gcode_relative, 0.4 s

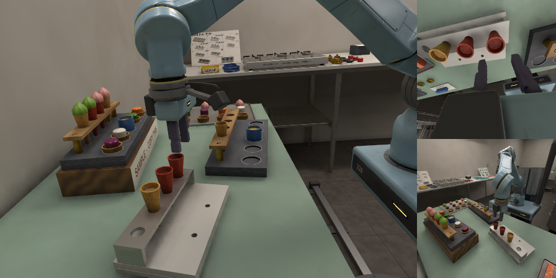R 620 159 989, -1 1 -100, -21 -98 0, 40. Base. Camera 531 637 1186, 6 -93 -37, -100 -3 -8

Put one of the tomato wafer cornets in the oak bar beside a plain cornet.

G91 G1 X19.1 Y44.3 Z-6.1 A-0.2 B-0.2 C-0.8 S39.8
